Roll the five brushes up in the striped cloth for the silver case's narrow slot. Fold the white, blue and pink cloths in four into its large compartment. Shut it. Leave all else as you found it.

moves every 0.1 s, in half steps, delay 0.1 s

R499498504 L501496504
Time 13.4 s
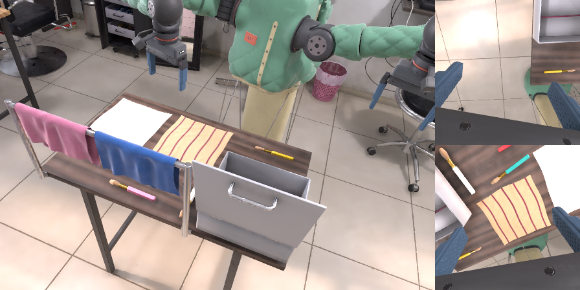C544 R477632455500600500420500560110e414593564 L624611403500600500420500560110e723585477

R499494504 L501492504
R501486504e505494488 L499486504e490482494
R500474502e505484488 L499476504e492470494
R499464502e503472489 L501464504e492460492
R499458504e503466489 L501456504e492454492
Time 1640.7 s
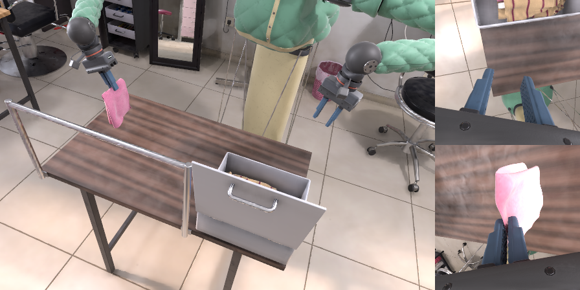C544 R425670493542590484416544532004e395612628 L598647440480598497426487566036e731584473

R546476463
R548476461e504500441
R547476459e504498441
R547476459
R548480461
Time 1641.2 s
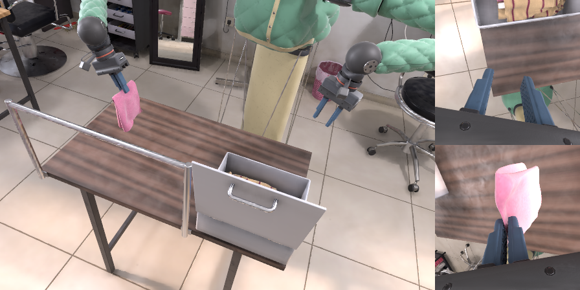C544 R438664482541590484416544532004e395612616 L598647440480598497426487566036e731584473

R548480461500500502500
R549480459
R547480459
R548480461e513498437
R550482460
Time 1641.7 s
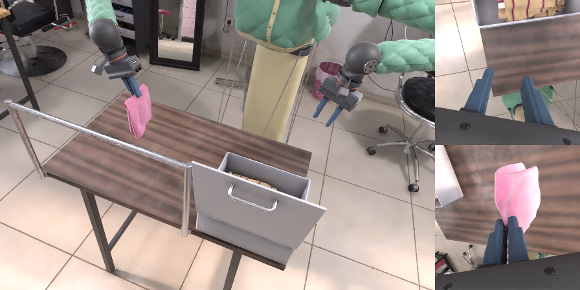C544 R452659469540590485415543532004e397613602 L598647440480598497426487566036e731584473

R547484459
R547486459499500502500
R547484459
R550486460
R550488460500500500500e522500434
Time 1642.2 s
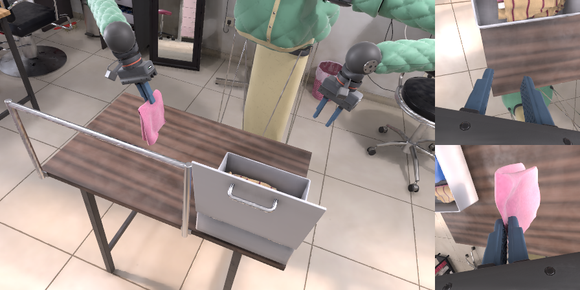C544 R464656459539591485415542532004e401612587 L598647440480598497426487566036e731583473

R550492460e524496432
R549492459
R549492459
R549490459
R546492461
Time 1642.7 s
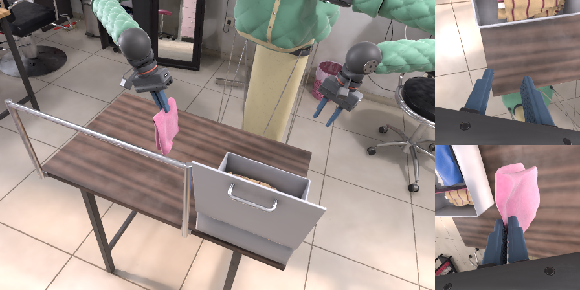C544 R478655446539591485415542532004e406612572 L598647440480598497426487566036e731584473

R529494478
hold
hold
R497498505500500500500
hold
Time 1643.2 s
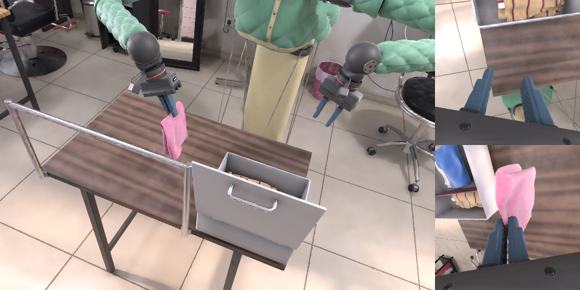C544 R483654442539591485415542532004e410612566 L598647440480598497426487566036e731584473

hold
R500496502
R504496499
R521494484
R539494467
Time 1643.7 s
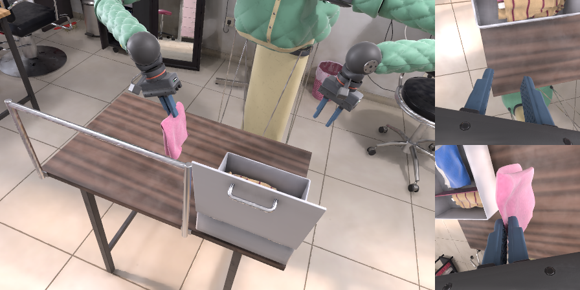C544 R484654441539591485415542532004e410612565 L598647440480598497426487566036e731584473

R549492459e537496435
R551494456e537492437
R551492458e540496438
R549492459
R548492461
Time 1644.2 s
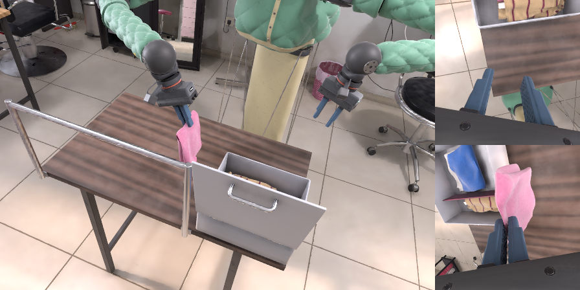C544 R496653430539591485415541532004e418611552 L598647440480598497426487566036e731584473

R549494459
R551494458
R552494460
R550494462
R552494462e552494443
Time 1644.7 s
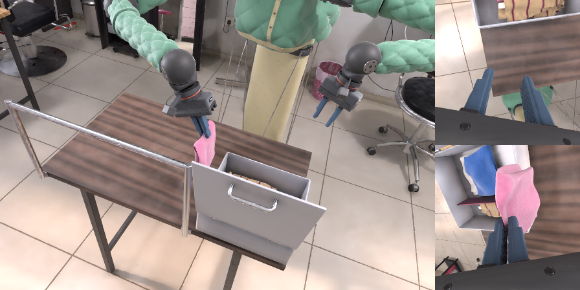C544 R510652418539591485415541532004e428611539 L598647440480598497426487566036e731584473

R552494462
R553494466
R552496468
R550496469
R546498472
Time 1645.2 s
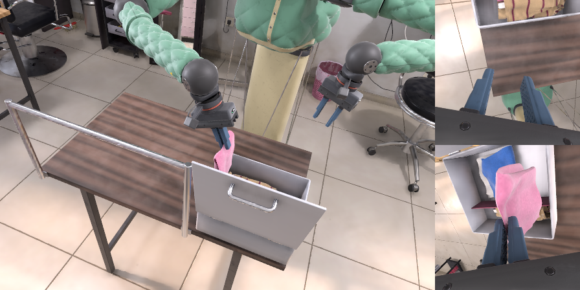C544 R525652408539591485415542532004e440610527 L598647440480598497426487566036e731583473

R545498474e551496458
R545502476
R542502477
R540506479
R539504482
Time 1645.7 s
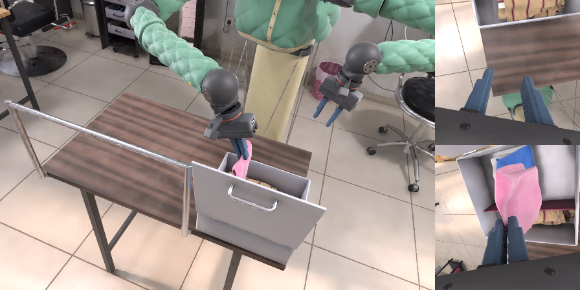C544 R536653400539591485415541532004e450609519 L598647440480598497426487566036e731583472

R537506482
R535506483500500498500
R531508486
R530506488e542502477
R526506489e540498477
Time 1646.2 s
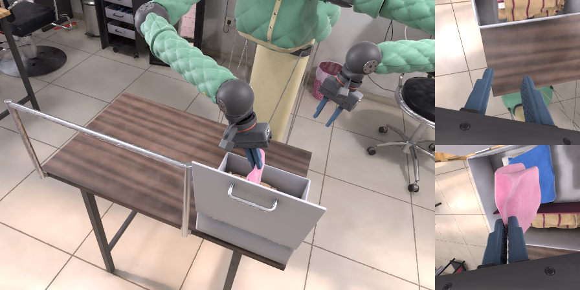C544 R545656395540591485415542532004e459611514 L598647440480598497426487566036e731583472

R524504490
R523504492
R521504493
R517502494
R517502496498500499500
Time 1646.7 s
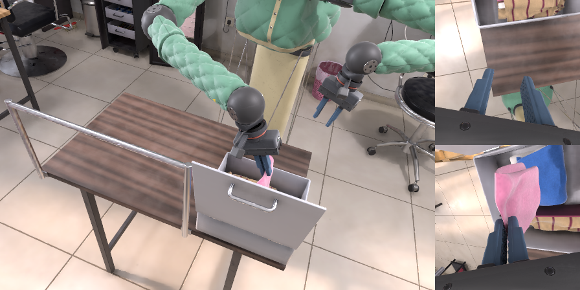C544 R552658392540591485415542532004e465611510 L598647440480598497426487566036e731583472

R514500497
R510500498
hold
hold
hold
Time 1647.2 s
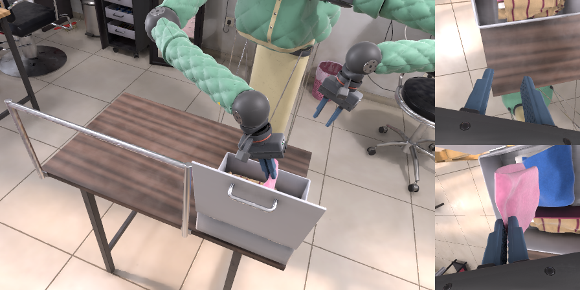C544 R555659390540590485415543532004e468612509 L598647440480598497426487566036e731583472

hold
hold
hold
hold
hold
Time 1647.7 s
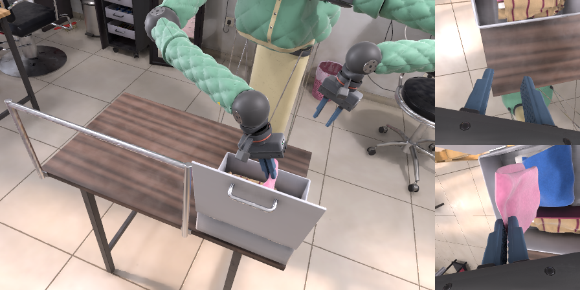C544 R555659390540590485415543532004e468612509 L598647440480598497426487566036e731583472

hold
R502498501
R506502500
R510506499500500498500
R512510499
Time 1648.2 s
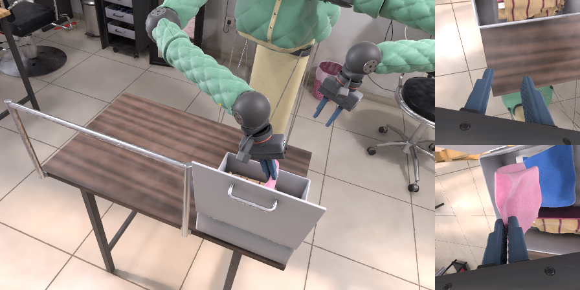C544 R556660390540590485415543531004e469612509 L598647440480598497426487566036e731583472

R514512497500500498500
R514514497498500499500
R514518497497500497500
R514520497
R514522497499500496500
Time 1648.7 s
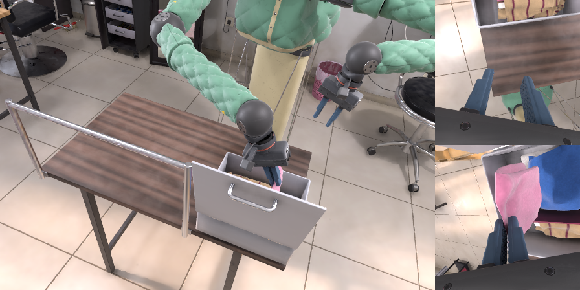C544 R559665388543589484417546531004e472615508 L598647440480598497426487566036e731583472

R514520497499502496500
R512522499e531514492
R510524499498500499500e529512493
R508526500
R506528500500500498500
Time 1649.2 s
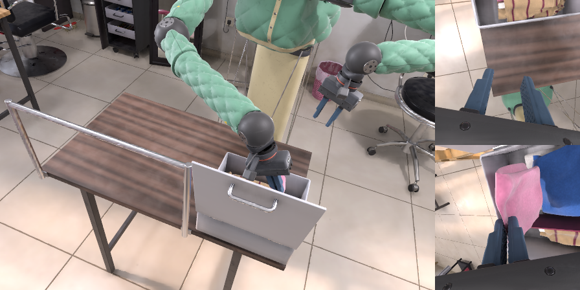C544 R563672387545588483418548531004e476619508 L598647440480598497426487566036e731583472

R506526500500500498500
R504524501
R501522504498500499500
R495520505
R485516508500500498500
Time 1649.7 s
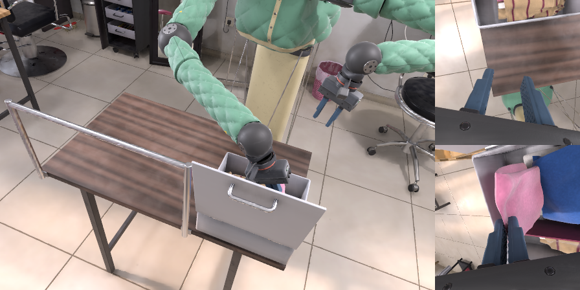C544 R564680386546587482419549530004e478624508 L598647440480598497426487566036e731583472

R480514509499500496500
R474514513
R475514515499500496500
R476514512e500510506
R478512512500500498500
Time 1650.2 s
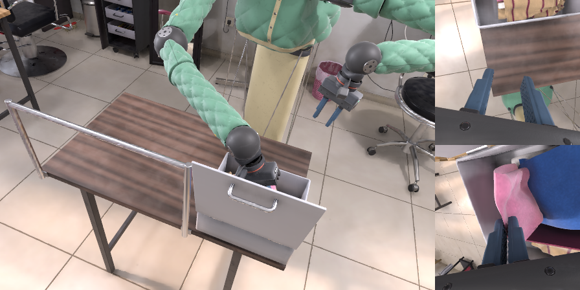C544 R558685389549585482420552530004e475628512 L598647440480598497426487566036e731583472

R480510511
R482510511500500498500
R484508508
R485506508
R487504507
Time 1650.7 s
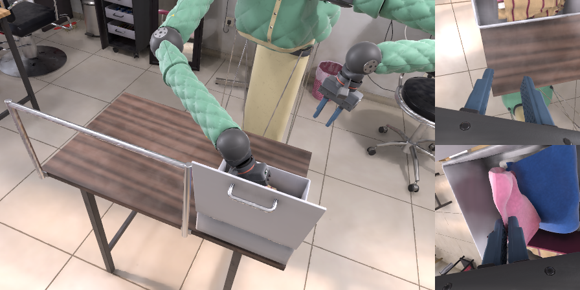C544 R553688390550585481421553530004e471631515 L598647440480598497426487566036e731583472

R489504507498500499500
R491502506
R493500506
hold
hold
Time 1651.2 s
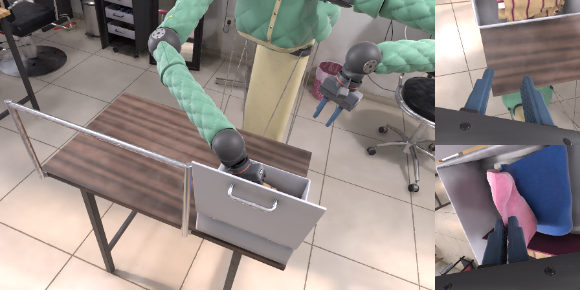C544 R551690391550584481421554530004e469632516 L598647440480598497426487566036e731583472

hold
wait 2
R495500505
R491504506
R487510507500500502500
R485512508
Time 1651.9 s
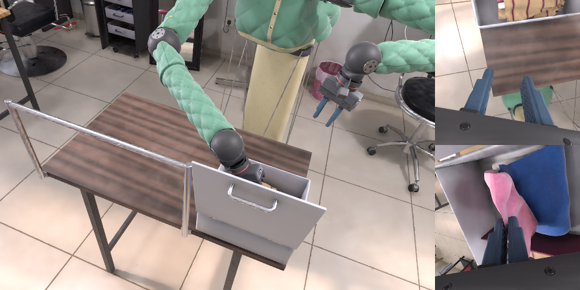C544 R550690391550584481421554530004e468633517 L598647440480598497426487566036e731583472

R484514510
R482516511500500502500
R484518510
R484518508500500502500
R484520508501500504500
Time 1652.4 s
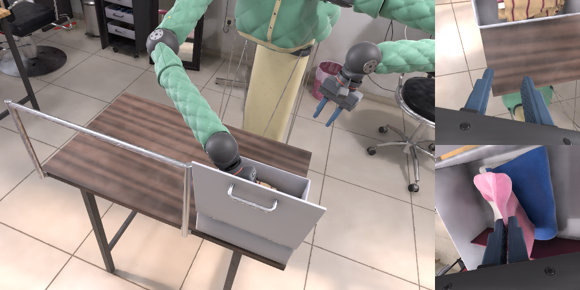C544 R546695393549585481420552530004e467635519 L598647440480598497426487566036e731583472

R484520510501500506500e513498493
R486522510503500505500
R485520508503500505500
R487522507501500506500
R489520507502500508500
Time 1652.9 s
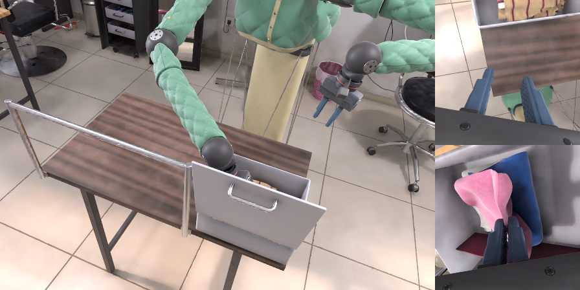C544 R542702395545587483418548531004e466635519 L598647440480598497426487566036e731583472

R493518506502500508500
R495514505501500506500
R497510505501500504500
R497506503
R499500502500500502500
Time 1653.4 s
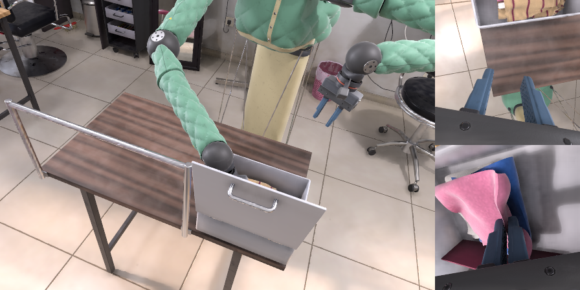C544 R540707395541590484416544532004e467636519 L598647440480598497426487566036e731583472

hold
hold
hold
R499498504500500500528
hold
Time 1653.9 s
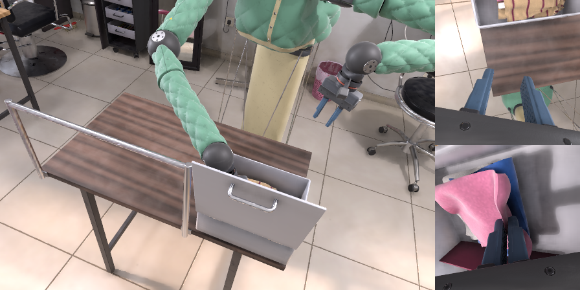C544 R540708395540590485415543532004e468636519 L598647440480598497426487566036e731583472

R500496502
hold
hold
hold
R499496504
hold
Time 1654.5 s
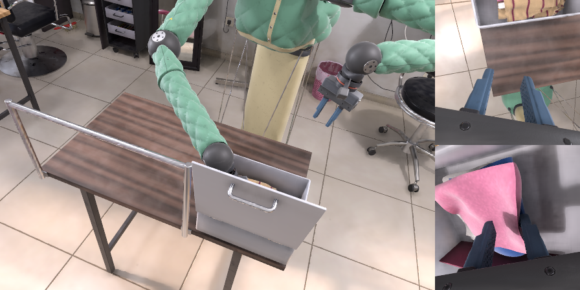C544 R540708395540590485415543532032e468636519 L598647440480598497426487566036e731583472

hold
hold
R497490503
R493484506500500502500
R487476507501500504500
R486472510501500506500
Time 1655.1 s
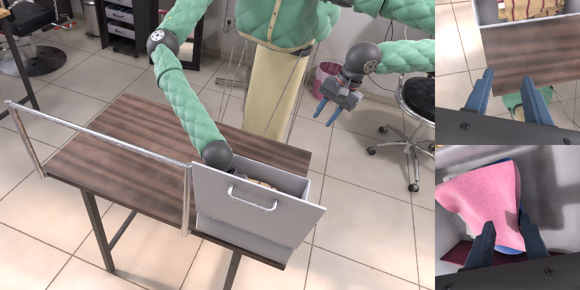C544 R539706396539591485415542532032e467635519 L598647440480598497426487566036e731583472

R485468508
R485466508501500504500e501478487
R485466508501500504500
R487464507501500504500
R489464507503500503500
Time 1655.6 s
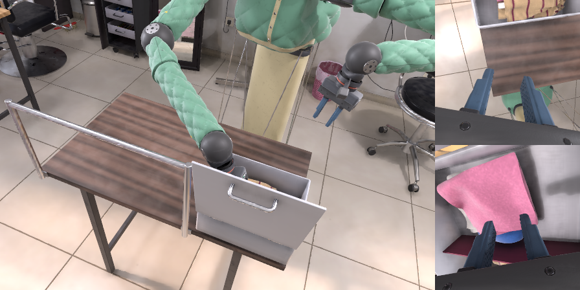C544 R536699397536592486413538532032e462630519 L598647440480598497426487566036e731583472

R491464506503500503500
R492466508
R491466506500500502500
R491468504
R495472505
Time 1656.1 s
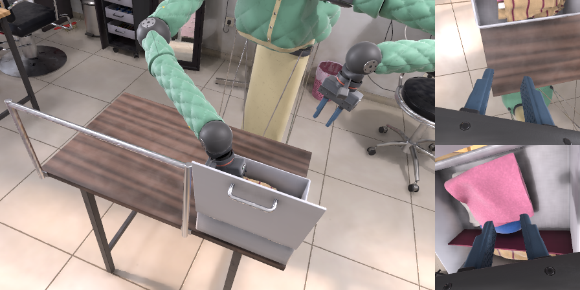C544 R533690398533594487413535533032e459625519 L598647440480598497426487566036e731583472

R495478505
R497482505500500502500
hold
hold
hold
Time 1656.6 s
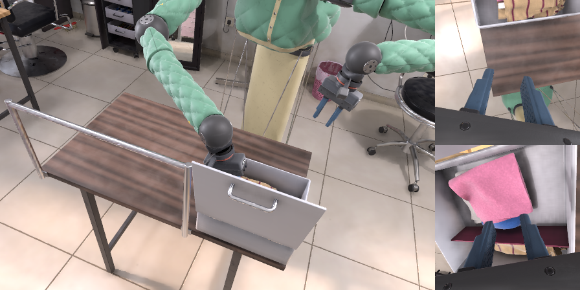C544 R532687398532594488412534533032e458623519 L598647440480598497426487566036e731583472

R493488506500500500540e508494492 L495492497502494500497
R488478509500500500540e499486496 L492486492501490498500
R481470513500500500540 L486480487501488498500
R479468516500500500528 L483478484503486497497
R474464519 L482476478504482499500
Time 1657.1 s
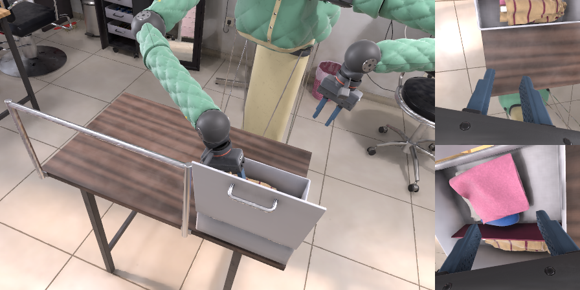C544 R529683400532594488412534533079e455620520 L596645437481598497422487561030e729582470

R472460521 L480474472504480499497
R470460526500500502500 L478470471503476497500
R462462530 L475468465505474497497
R459468533500500502500 L472468462505472497500e456470458
R452470539501500504500 L467466459505470497500e453466454
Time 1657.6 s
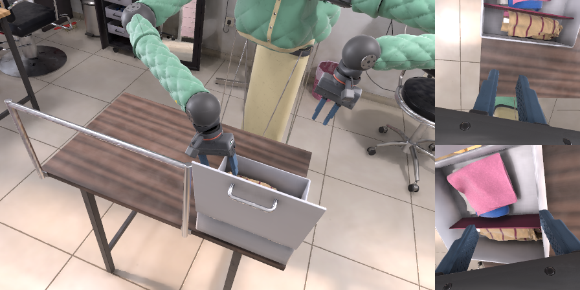C544 R521674406531594488412533533079e446616524 L590638428484599498410486542024e722578462

R454472545 L466464457505470497500e451466455
R453476549503498503500 L469468458507470496500e450468457
R451474552503500503500 L468468457507468496500
R453476551503500503500e466486529 L466470457505468497500
R452478556501500504500e463484534 L464470456505470497500
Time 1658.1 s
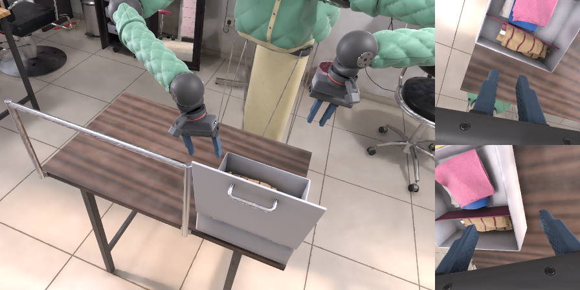C544 R508668417528595489411530534079e433613534 L582630416488599500402488514024e711570452

R453480557501500504500e464488536 L466470455505470495500
R451482560503500503500 L466472455505470495500
R450482562503500503500 L464472456505470495500
R450484564503500503500 L463472454507470494500
R452486564501500504500 L463472454506470492500
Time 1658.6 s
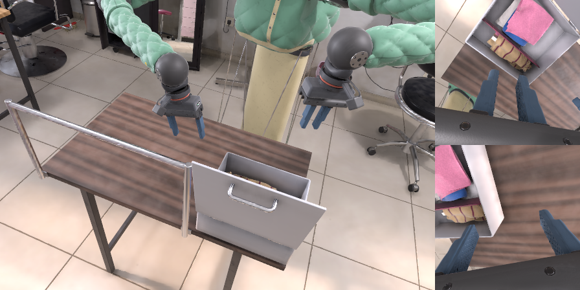C544 R496663431525596490410527534079e421608547 L573624405491600502401492489024e698562443

R454488561501498504500e468490543 L463472454506468492500e428466463
R454490563503498503500 L463472454504468493500e425466465
R452492564503500503500 L463472452504470493500e423472466
R454494563501500504500 L463476454506470492500e424478468
R454494561501500504500 L460478450506470492500e420478469
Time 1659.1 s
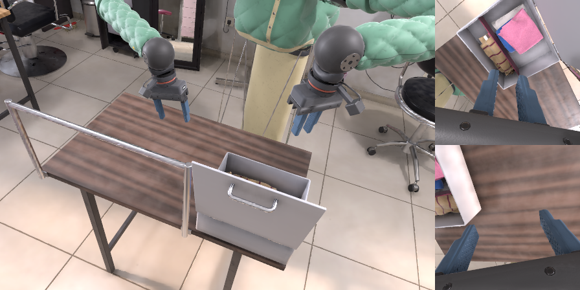C544 R482661448521597491409523534079e410605562 L562617390497600508409501458024e683555435

R457496558501500504500 L461480452504470493500e420484471
R456498561500500506500 L460484450504470493500e416484472
R456498561498500507500 L461488452507470494500e413486473
R458498560497500505500 L461490452506470492500
R458498560499500504500 L463492452506470490500
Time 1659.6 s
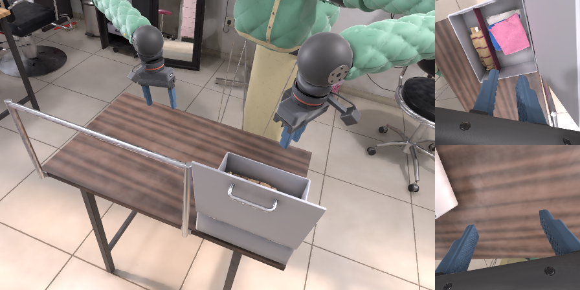C544 R472661462517598491408519534079e402603579 L553614377501599513423509437024e666549429

R458498560499500504500 L461494452506472490500
R458498560497500505500 L460498450507474488500
R463498557497500505500 L463498452507476488500
R464498555499502504500e488494549 L466498455507476488500
R468498552499502504500e489488544 L469500460505478488500
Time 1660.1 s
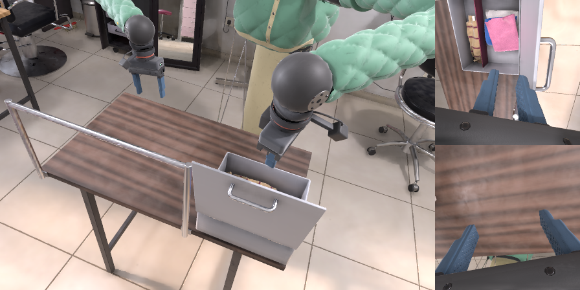C544 R460661478512599488407515534079e396602596 L542614362507597522444522420024e645548424

R469496549499500504500e491494544 L472500464506480490500
R473498546e493500539 L475500465506482490500
R475498541499500502500 L478502469504484493500
R478498536499500502500 L481508474504488493500
R482498534499500504500 L486514477505492495500
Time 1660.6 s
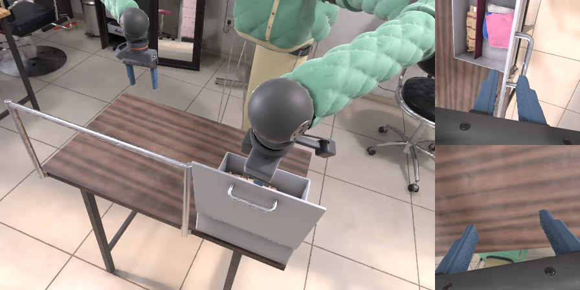C544 R452661490509599487407513534079e393599610 L535615351511595530461531413024e625550422

R485498529 L487518481505494495500
R486498524 L492522484505494495500
R488498519 L493518487503496497500
R492496517499500502500 L496516491503498497500
R499496511
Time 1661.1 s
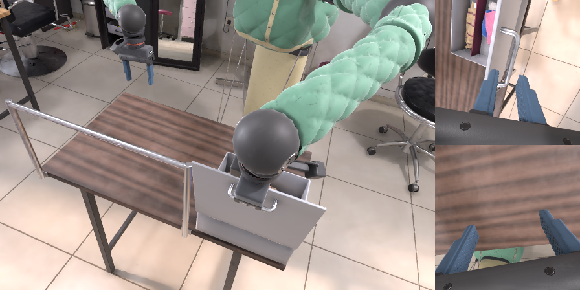C544 R448662496507599487407511534079e392599618 L532621346513593535467537413024e613556421

hold
L503496503
hold
hold
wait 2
R500500500
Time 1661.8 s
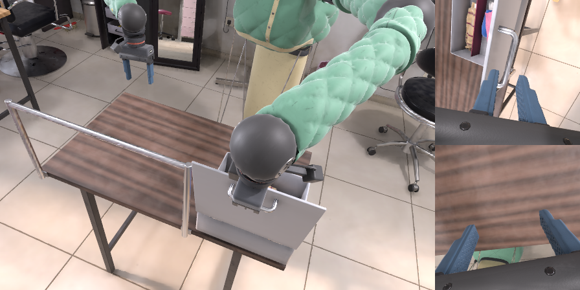C544 R448661496506599486407511534079e392599619 L532621346513593536467538414024e611557421

hold
hold
hold
L503504503
L503512505
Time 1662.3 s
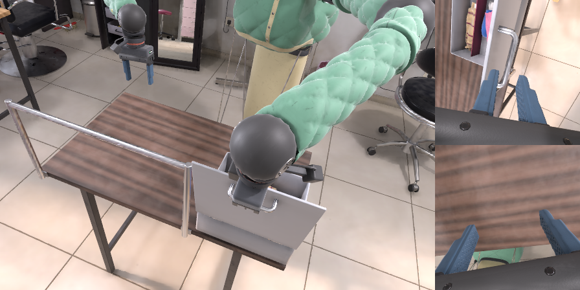C544 R448662496506599486407511534079e392599619 L532621346513593535467538414024e611557421

L506520509e469522500
L507524511e476520502
L507526513
L507526513
L507526513
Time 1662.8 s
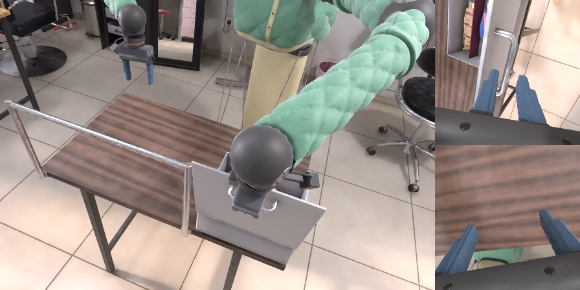C544 R448662496506599486407511534079e392599619 L533628347513593535467538413024e613558421

L505526513
L503526514
L505526513
L505522513
L505518513
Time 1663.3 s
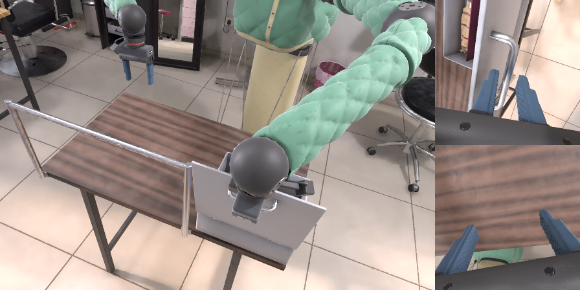C544 R448662496506599486407511534079e392599619 L534636350514593535467538414024e616561420

L505514511
L504510509
hold
hold
hold
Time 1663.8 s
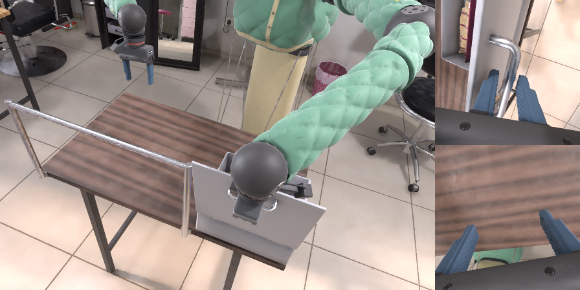C544 R448662496506599486407511534079e392599619 L534640352513593536467538414024e618563420

hold
hold
hold
L503494503
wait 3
L500498502500500500497
hold
